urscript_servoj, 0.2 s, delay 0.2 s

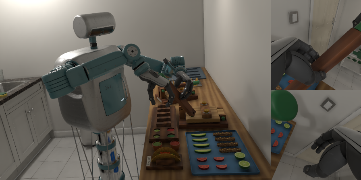R joints 104 50 -86 108 -107 77 -127, 509 -204 379, -2 1 -100, 99 12 -2, 44, tips 15 17 124, 24 76 126, 7 76 125. L joints 60 32 -52 104 65 -55 61, 501 -2 332, -15 -72 -67, -97 23 -3, 22, tips 15 -27 124, 24 -65 125, 6 -65 125. Torso joints 439. Base. Camera 916 -998 734, -52 80 -31, 85 51 -11
servoj([1.8116, 0.8758, -1.4955, 1.8907, -1.8714, 1.3525, -2.2088]) # right
rq_move(138) # right
set_thumb([0.015, 0.017, 0.124]) # right
set_index([0.024, 0.076, 0.126]) # right
set_middle([0.007, 0.076, 0.125]) # right
servoj([1.0491, 0.5530, -0.9093, 1.8158, 1.1374, -0.9555, 1.0609]) # left
rq_move(196) # left
set_thumb([0.015, -0.027, 0.124]) # left
set_index([0.024, -0.065, 0.125]) # left
set_middle([0.006, -0.065, 0.125]) # left
set_torso([0.439])
set_base([0.000, 0.000, 0.0000])

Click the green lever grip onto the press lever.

servoj([1.8097, 0.8760, -1.4968, 1.8920, -1.8738, 1.3513, -2.2074]) # right
servoj([1.2237, 0.7031, -1.0510, 1.9160, 1.0634, -1.2654, 0.8701]) # left
rq_move(235) # left
set_thumb([0.018, -0.049, 0.117]) # left
set_index([0.022, -0.054, 0.122]) # left
set_middle([0.006, -0.053, 0.120]) # left
set_torso([0.440])
set_base([0.000, 0.000, 0.0001])
